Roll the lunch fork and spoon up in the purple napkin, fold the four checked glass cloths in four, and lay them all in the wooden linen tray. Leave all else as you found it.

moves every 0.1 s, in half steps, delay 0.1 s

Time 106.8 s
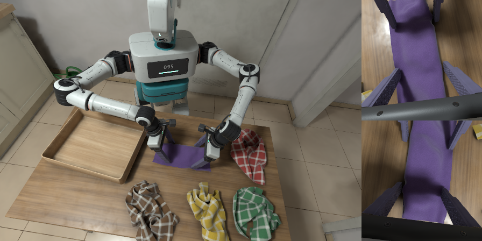C554 R501696348536593494484500401093e405624371 L531695344464593506516500599102e585625408

hold
hold
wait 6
R500488500 L502490499502500499500
R499470498 L504472499
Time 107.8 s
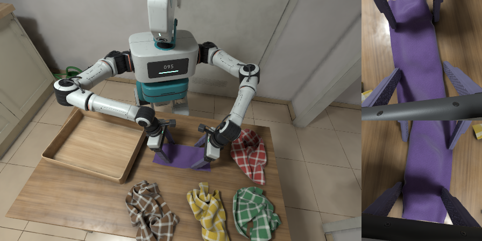C554 R501695348535593494484500401093e405624371 L531695344464593506516500599102e585625408

R496460498 L505460496
R493462498501500502488 L508462494502498499486
R486470493501500507500 L514470488500498494500
R481476490501500510473 L521476485498500488470
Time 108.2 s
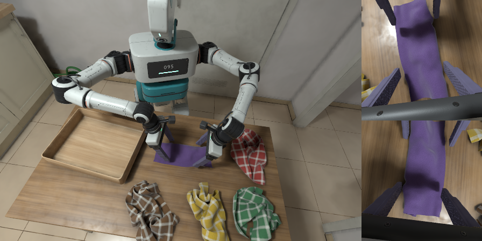C554 R500688348535594495484501401093e404622372 L532688343465593506516499599102e584622408

R474480488503500513500 L526480478497500487500
R470482486503500516484 L528482474497500484467
R470484483502500514500 L530486474497500484500
R467486483502500514486 L530486474497500484484
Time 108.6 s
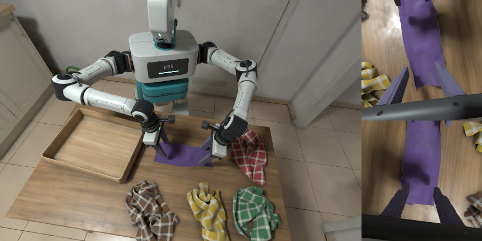C554 R494683345525597497484501401052e407618372 L538683338476597504515499599055e577619406

R467486483503500516500 L532486473497500484500
R470488483503500516500 L530488474498500486500
R481492490501500510500 L518492484498500491500
hold
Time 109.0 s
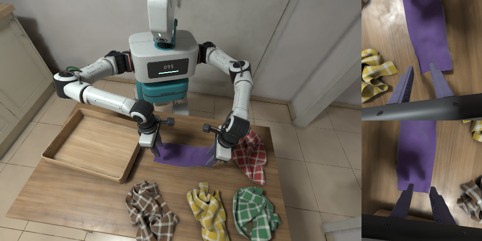C554 R487680341514599499484501401038e409616372 L545680332486599503515499599038e570619404

L502500499
hold
hold
R503516495501500504500 L498516501500498494497
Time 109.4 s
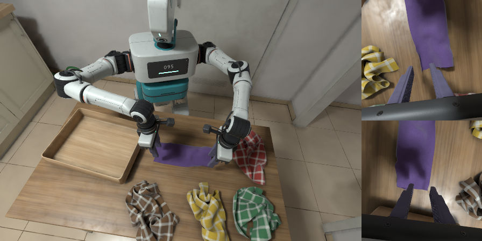C554 R487680341514599498484500401038e409616372 L545680332486599502515500599038e570619404

R506530492501500507497e526500491 L497532503501496492494
R506538492502500509500 L498538501499496490500
R506536492501500507500 L500536503498496491500
R503536495500500506500 L498536501
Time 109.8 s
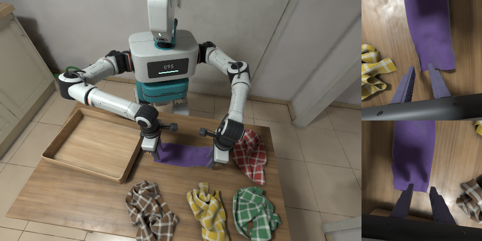C554 R488686340508600500484501401035e415617370 L545686332493600502513499599032e571620403

R503536497500500503500 L501536502500500497500
R502536499500500503500 L501536502500500497500
R499534498 L497532500
R500522500 L500520500499500498500
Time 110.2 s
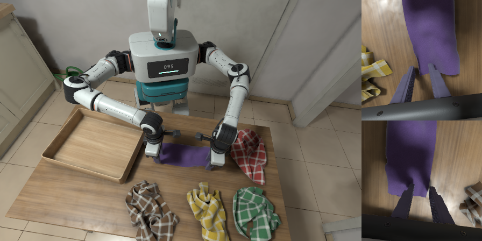C554 R489694339505600499484500401035e416620368 L545695333495600502512499599032e572623403

hold
R500500500500500500500
hold
R500500500
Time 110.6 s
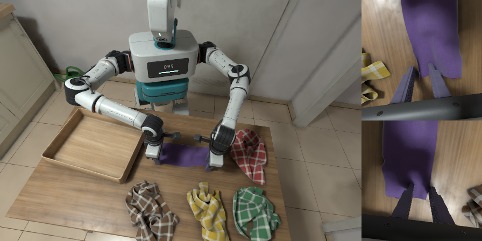C554 R489696339505600500484500401035e416621368 L545696333495600501512499599032e572623403

hold
L500502500
R500504500 L500506500
R500506500 L500508500
R500508500 L500508500
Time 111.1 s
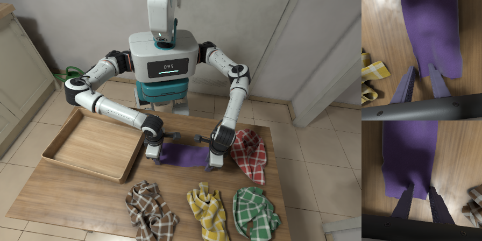C554 R489696339505600499484500401035e416621368 L545696333495600501512499599032e572623403

hold
R500508500500500500495 L500508500500500500495
hold
hold
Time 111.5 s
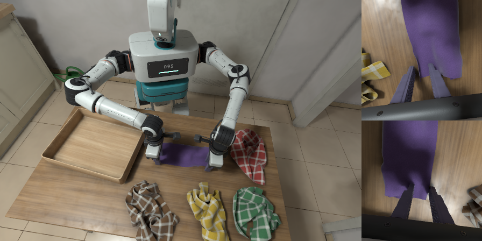C554 R489696339505600499484500401035e416621368 L545696333496600501512500599032e572623403

hold
R500506497500500500495 L499508498501500502495
hold
R499506498500500500496 L499506498500500500495
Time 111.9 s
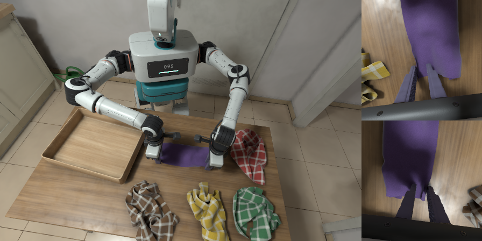C554 R489696339505600500484501401025e417621368 L545696333495600502512499599023e572623403

R500508500
R500506500498500501495 L499506498498500501495
hold
R499508498500500500495 L500508500500502500495
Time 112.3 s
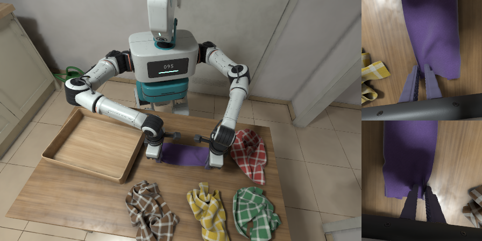C554 R489696339505600499484500401017e417621368 L545696333495600501512500599014e572623403

hold
R499506498500500500497
hold
R499508498
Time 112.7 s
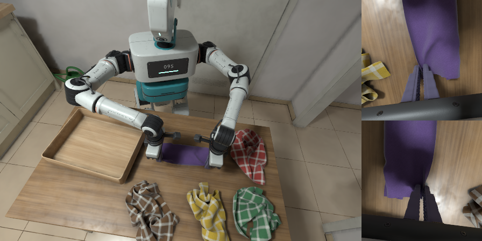C554 R489696339505600500484501401008e417621368 L544696333496600501512500599008e572623403

hold
hold
hold
R499506498500500500495 L500506500501500502495
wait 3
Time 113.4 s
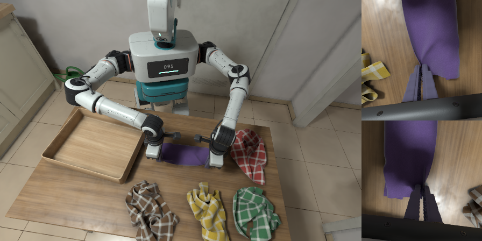C554 R489696339505600500484501401004e416621368 L544696333495600501512499599002e572623403

hold
R499506498
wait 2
R498494501 L501494502
R498482504 L501482504500500503500
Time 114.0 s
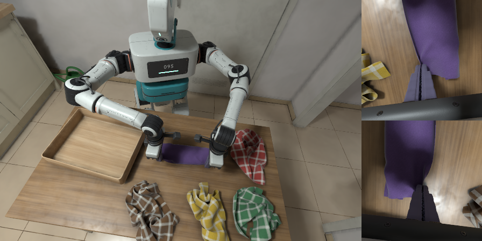C554 R489696339506600500484500401002e416621368 L544696333495600501512499599002e572623403

R501472507499500498500 L502472506
R501472510 L502470509500500503500
R499474511500500497500 L502474512501500504500
R502476514 L503476513
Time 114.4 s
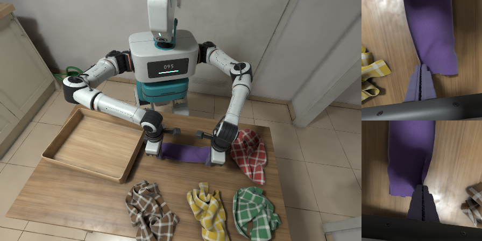C554 R489691341506600499484500401002e414618370 L545690334493600501512500599002e575620405

R503476516500500497500 L502476514500502503500
R503476516 L502476514501502504500
R501478517500500497500 L503478516
R503480519500500497500 L503480519501500502500
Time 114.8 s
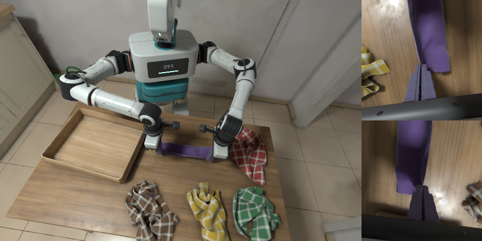C554 R489685344509600499484500401002e413616371 L545685338490599501513500599002e578617407

R504480520499500496500 L503480521501502504500
R504484523499500496500 L505482522501502504500
R505486525499500496500 L504486523501502504500
R505486525500500494500 L502486524502502506500
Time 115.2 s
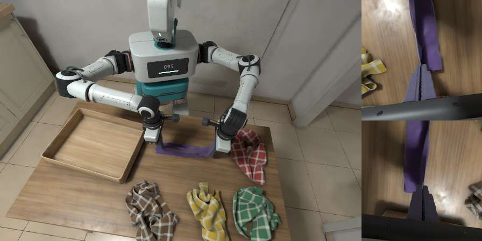C554 R490682349511599498484500401002e410615372 L546681342488599502514500599002e582615410

R504486526500500494500 L505486525502500506500
R504488526 L504488526501500504500
R505492527500500497500 L504492526501502504500
R505494527500500494500 L505496527501502504500
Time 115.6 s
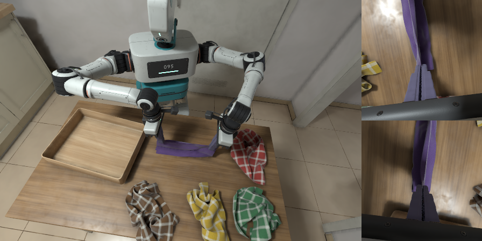C554 R491678355515599497484500401002e408613373 L547678348484599503515500599002e589613415

R505498527500500494500 L505498527501500504500
R505500527499500496500 L505500527501500504500
R505504527499500496500e491492508 L505504527501500504500
R505506527e491494508 L505504527501500504500e522496520
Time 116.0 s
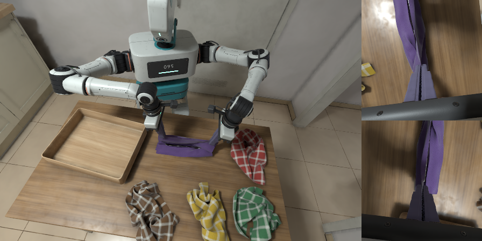C554 R492678361519598497484500401002e405612375 L548678354481598503515500599002e595613420

R505506527502500496500 L505504527502500506500
R503504529500500494500 L505506527
R503504529499500496500 L505506527501500504500
R505504527499500496500 L504504526501500504500
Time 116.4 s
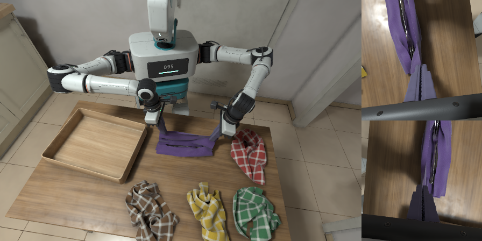C554 R493679367522598497484500401002e403613375 L549679359478597504515500599002e598613424

R505504515 L503502516
R501502504
hold
hold
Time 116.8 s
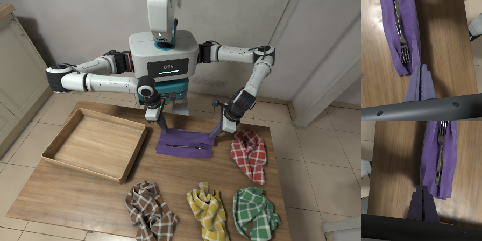C554 R494680370524597496484500401002e403613375 L549679363476597504515500599002e601613426

hold
hold
L500502503
R501506510498500504500 L502506512497500497500
R504512520497500505500 L504512520495500497500
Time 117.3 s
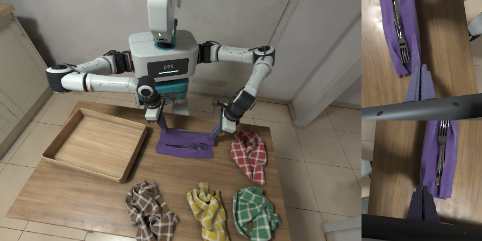C554 R494680371523597496484500401002e403612375 L549680364477597504515500599002e602613427

R505514525495500507500 L504514523495500497500
R504514523497500505500 L504514523496500495500
R504514523497500505500 L504514523496500495500
R502514524497500505500 L504512523495500497500
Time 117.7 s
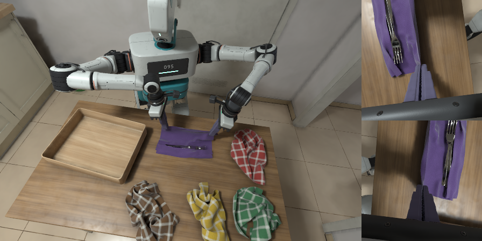C554 R495683376518598493484496401002e408610375 L550683369480598500515503599002e605613432

R502514524497500505500 L505512525495500497500
R504514523497500505500 L504514523496500495500
R505512525498500507500 L504514523496500495500
R505512525498500507500 L505512525496500495500e510492521
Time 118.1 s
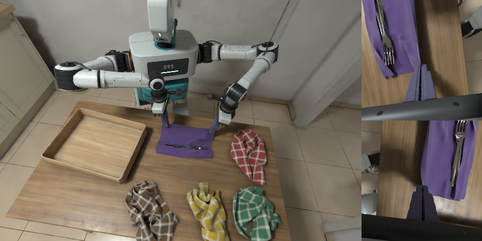C554 R495686382514599490484493402002e413608374 L551686374483598496515507599002e609614436

R504510526 L504510526497500497500
R504508526498500501500 L504508526499500498500
R505508527 L505508527
R505506527e517488504 L505506527
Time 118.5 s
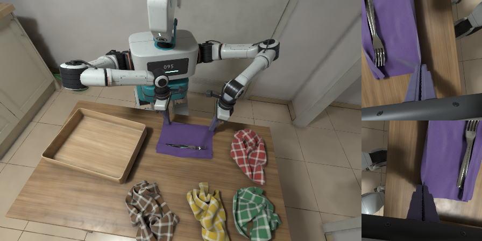C554 R496688387512599489484491402002e417607374 L552688379484599494515508598002e610613440

R505506527 L505506527500500500500
R505506527 L503506529
R505506527 L503506529
R505504527 L505504527
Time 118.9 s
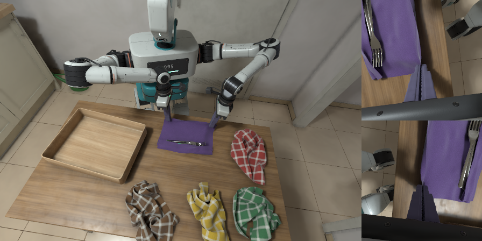C554 R497690394512599489484491402002e422604374 L553690386484599494515508598002e614615445

R505506527 L505504527
R504506526 L504506526
R503502516 L503504516
hold
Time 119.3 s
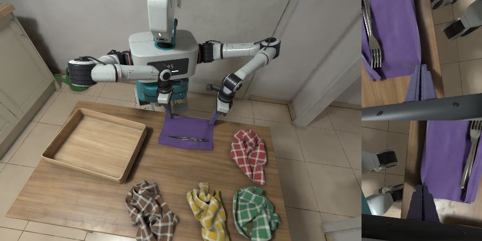C554 R498691399512599489484491402002e425603375 L554691391484599494515509598002e616616449

hold
hold
hold
R499490496504500499500 L499488496504500499500
R498478488512500498500 L498476488512500498500
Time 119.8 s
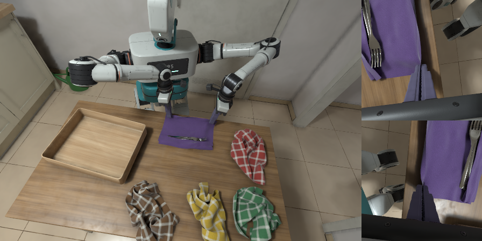C554 R498690399512599490484492402002e424604374 L554690391485599495515508599002e615615448

R497474484514500498500 L496474483512500498500
R497476484512500498500 L496476483512500498500
R497478481510500499500 L497478481512500498500e477482470
R496478477510500499500 L497480479510500497500e474480470
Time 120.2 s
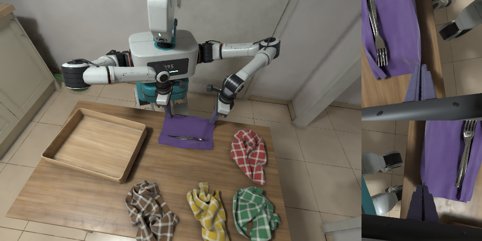C554 R498685395513599499484501401002e417607374 L553685388486599504515498599002e610612441

R495482475510500497500 L498482476509500498500
R495484475509502498500 L496484474510500499500
R496488474509502498500 L495488473510500499500
R497492471509500495500 L495492473510500502500
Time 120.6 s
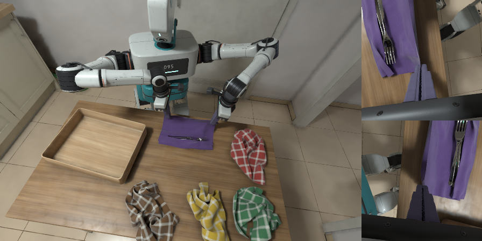C554 R497681390515599506484509402002e412610373 L552681382487598512515490598002e605610434

R497494471509500492500 L495494473511500504500
R497496471509502492500 L495496470511500504500
R495498470509502492500 L495500470511498504500
R494500471509500492500 L495500473510498505500
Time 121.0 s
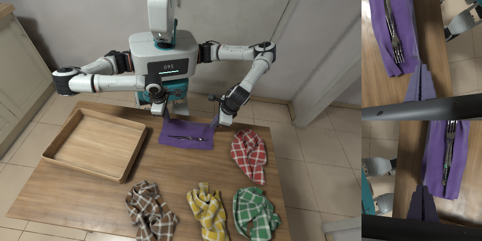C554 R496680383520597514484517403002e406616373 L551679376484597520515482597002e600611426

R496502483 L496500483505500503500
hold
hold
hold
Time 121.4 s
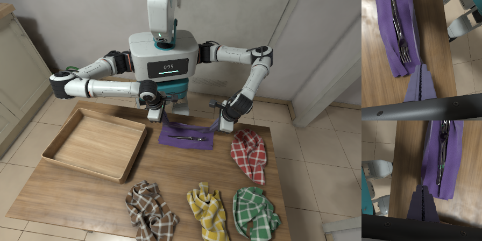C554 R495680380523596517484520403002e405617373 L551679373482596524515479597002e598612423

hold
hold
R499500493504500499500 L501502492503500497500
R497502484508500501500 L500502484507500496500
R496504480508500501500e503504497 L497504481507500496500
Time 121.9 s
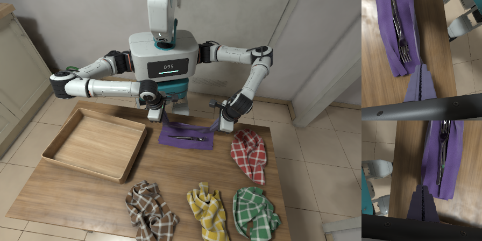C554 R495680379523596518485522404002e405619372 L551680372483595525515478596002e595613421

R499502483508500501500 L497504481507500496500
R497502484508500501500 L497504484507502496500
R496504483508500501500 L496504483507502496500
R497506484507498502500 L497506484507500496500
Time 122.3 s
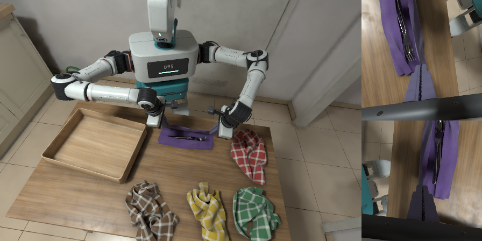C554 R494681375522594525484529406002e406620372 L550680368486594531515471595002e589614415

R498506486507498502500 L498508486506500495500
R500508487508500501500 L498508486506502495500
R498510488508500501500 L498508488507502496500
R498512488507500502500 L498512488507500496500
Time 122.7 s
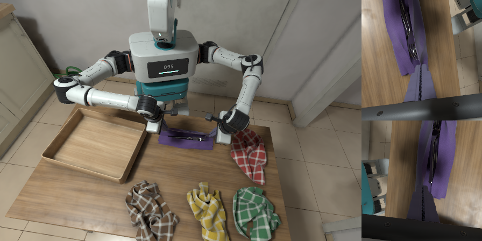C554 R494682372521593531485535407002e407623370 L549682364489593536515466593002e583617410

R498512488507500502500 L498512488507500496500
R498512491508498501500 L499512490507502496500
R498514491508498501500 L498512491507502496500
R498514491507500499500 L499514493506500498500
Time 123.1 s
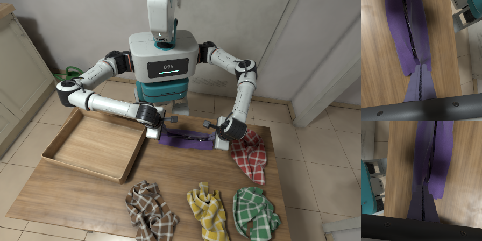C554 R494685370520591537485540410002e409625369 L549685362491590542514460590002e576621405

R499516493507500499500 L499516493506500498500
R499518496 L499518496506500498500
R499520496504500499500 L498520494504500499500
R499520496504500499500 L499520496504500499500
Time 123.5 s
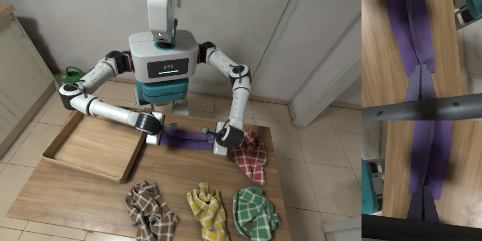C554 R493689368520589541486544411002e410628368 L549688361493589546514455588002e572625402

R499518496504500499500 L500520497504500499500
R500510497 L502512499
L500504500
hold
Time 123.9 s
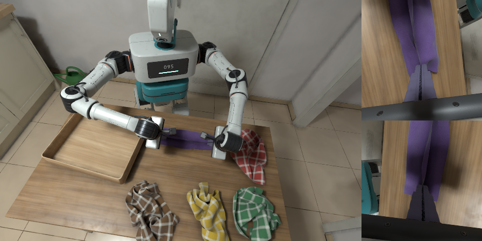C554 R493692368521588543486547413002e410630368 L549692360493587548514453587002e570627401

hold
R500500500
hold
hold
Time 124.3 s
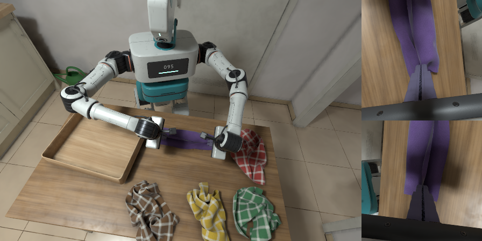C554 R493692368521588543486546413002e410630368 L549692360493588548514453587002e570627401

hold
hold
hold
hold
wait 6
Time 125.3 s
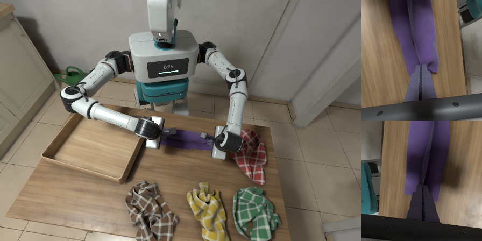C554 R493692368521588543486546413002e410630368 L549691360493588548514453587002e570627401

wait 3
R500500500501500502510 L500500500502500499507
R500498500503500500514 L500498500502500499514
R500496500 L500496497
R500496497
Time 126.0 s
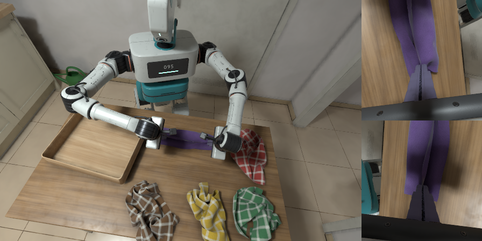C554 R493691368521587544486547413002e410630368 L549691360493587548513453587008e569627401

hold
R502496499497500500500 L500498500498500501500
R498484491493502498500 L498484491495500504500
R496470483489502496500 L493468482491498508500
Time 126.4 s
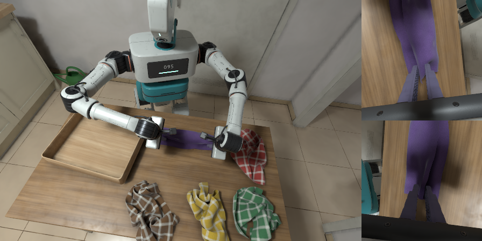C554 R493690367522588542486545412016e410629368 L549690359492588547514454588016e569627401

R497470481486502496500 L487470482488498508500
R501476483485502497503 L487478485487498509504
R503486485483502496500 L482486489485498510500
R502492487482502494505 L479490491486498512506e530478519
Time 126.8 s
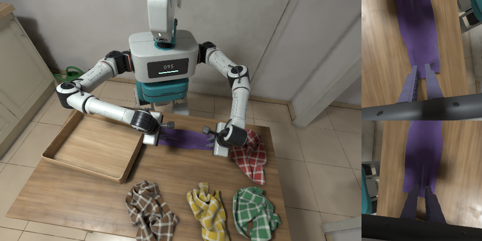C554 R493684363525592531486535407016e407626370 L546684356486592538515465592016e573622403

R504496489482502494500 L475494492486498512500
R504498489483502496500e487484509 L474498494485496510508
R505498490483502496500 L475498495483498511500
R505498490482502494505 L475498495485498513500
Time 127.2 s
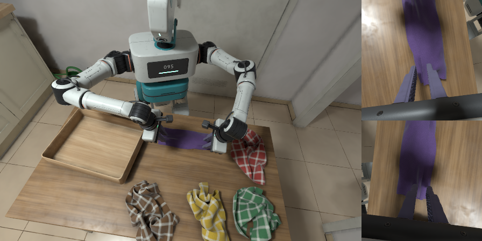C554 R494684360529594518485523404021e403623372 L540683354477594526516477596024e580619407

R504500489484502493500 L475498495486498512500
R504498489484502493500 L474498494485498510504
R504498489482502494500 L474498494485498510500
R505498490482500494504 L475498495486498512500
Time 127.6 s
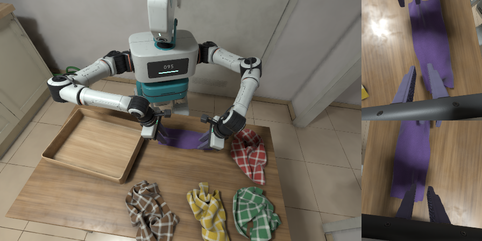C554 R495683358534594505485510402026e400622373 L534683353470594515516489598028e586618411

R505498490483500496500 L475498495485498513500
R502496490483502496500 L478498495486498512500
L487496498492498506500
R502500499 L494498500497500503503
